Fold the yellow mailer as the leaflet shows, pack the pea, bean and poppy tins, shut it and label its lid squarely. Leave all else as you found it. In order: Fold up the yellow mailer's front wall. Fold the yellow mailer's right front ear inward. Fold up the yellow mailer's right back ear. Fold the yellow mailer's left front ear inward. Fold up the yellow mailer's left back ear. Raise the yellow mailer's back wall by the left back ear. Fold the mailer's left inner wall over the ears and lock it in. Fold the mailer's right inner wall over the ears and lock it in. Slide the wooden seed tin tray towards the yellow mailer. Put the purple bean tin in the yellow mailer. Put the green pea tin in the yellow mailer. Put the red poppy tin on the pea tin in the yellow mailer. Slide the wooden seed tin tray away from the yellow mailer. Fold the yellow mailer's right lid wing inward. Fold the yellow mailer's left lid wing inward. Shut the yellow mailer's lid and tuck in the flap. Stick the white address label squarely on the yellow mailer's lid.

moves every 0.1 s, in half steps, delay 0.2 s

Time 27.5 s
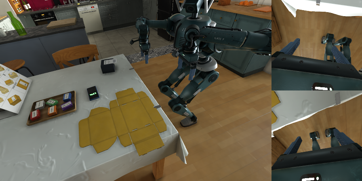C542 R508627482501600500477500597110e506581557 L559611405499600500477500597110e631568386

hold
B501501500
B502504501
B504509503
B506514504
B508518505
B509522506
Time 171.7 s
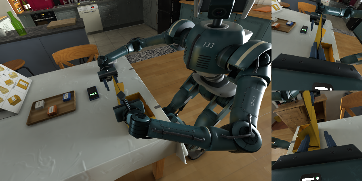C542 R460621392537534414408498460044e493600493 L475608355461534586591502540002e569601303

R515500465500500500482
R509500470
R503500476
R501500484
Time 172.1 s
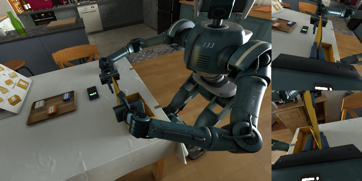C542 R463621386538534414409499459018e492601490 L474608356461534585591502541002e569601303

hold
hold
R499500499499502501492
hold
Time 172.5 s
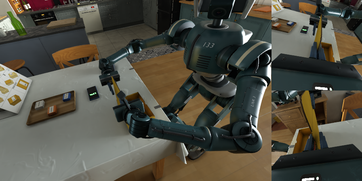C542 R464621384538534414409499459018e492601489 L474608356461534585591502541002e569601303

hold
hold
R497500500500500500519
R495500509
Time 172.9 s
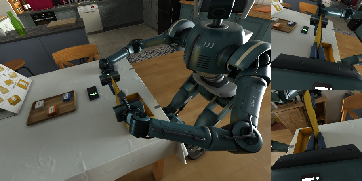C542 R464621384537534414409498460011e492602489 L474608356460534585591502542002e569601303

R492500520500502500529
R486500533
R481500539e502490518
R479500535
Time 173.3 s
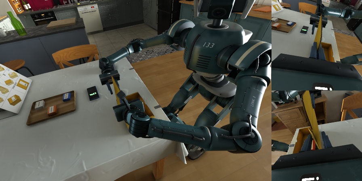C542 R462621388537534414408498460042e493602491 L474608356461534586591502541002e569601303

R481494529500500500492
R490466520
R496438507500500500487
R504436490
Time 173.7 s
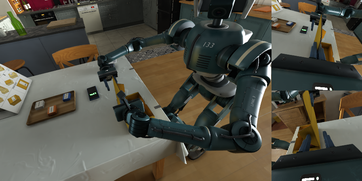C542 R458618395537534413408498460036e493599494 L474608356462534586592502540002e569601303

R512456473500500500490
R522480449e491490478
R528500434500498500492e492494471
R532506435e493502469
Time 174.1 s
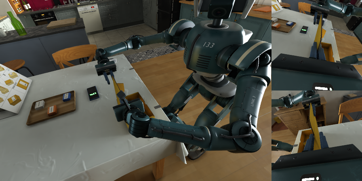C542 R460608390536535413408498461019e491595493 L475608355461534586591502541002e569601302

R514508464499502499488
hold
R498502496
hold
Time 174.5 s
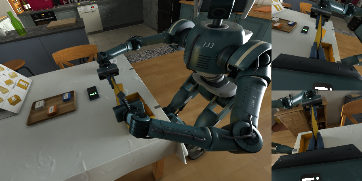C542 R465609382538534414409499459003e490596488 L474608355460534585591502542002e569601302

hold
hold
L505500507500504500511
hold
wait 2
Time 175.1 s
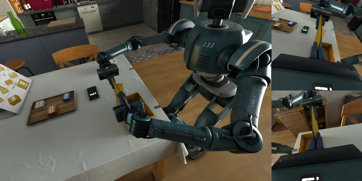C542 R464609381538534414409499459002e490596488 L475608356460534585591502541011e569601302

L508500483
L522498449
L530496422501500499496
R497502500500500500500 L535496418e534490477
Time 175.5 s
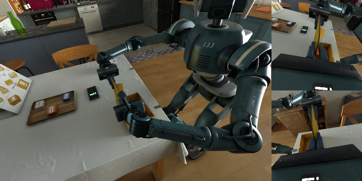C542 R464609381538534414409499460002e490596488 L476608354461534586592502540014e572601301

L518502424499502499488
R499502501 L484510434
L466532458500500500500
L468558484
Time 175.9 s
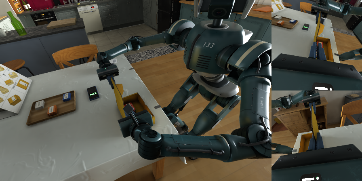C542 R464609381537534414408498460002e490596487 L481608336462534586592502540000e574599299

L483562504
L496540516
L509520517500500500514
L518506513
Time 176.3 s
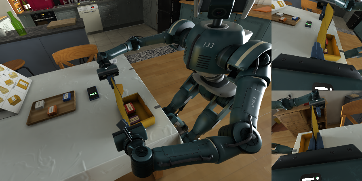C542 R464609381537534414408499460002e490596488 L476618333462534586592502540000e570603303

L523502513500500500528e529500483
L523500516
L519500523500500500526
L511500529
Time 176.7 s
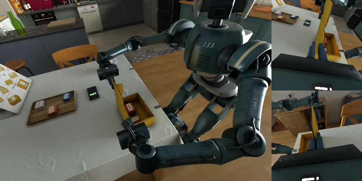C542 R465609381539534414409499458002e490596487 L480620336461534586591502540020e575604300

L502500534500502500516
L495500536
L490500537501502499495
L489500539
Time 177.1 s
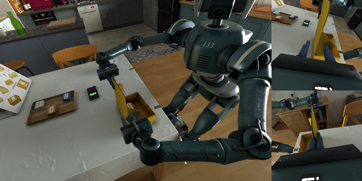C542 R465609381541534415410499456003e490596487 L481620342461534585591502541049e576606300

L488500540500500500486
L488500537
L487500529500500500482
L487500520
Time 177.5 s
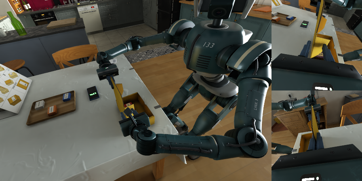C542 R464609381537534414408498460002e490596488 L479620350462534586591502540032e574607302

L488500516500502500486
L492500512
hold
L500500506500500500497
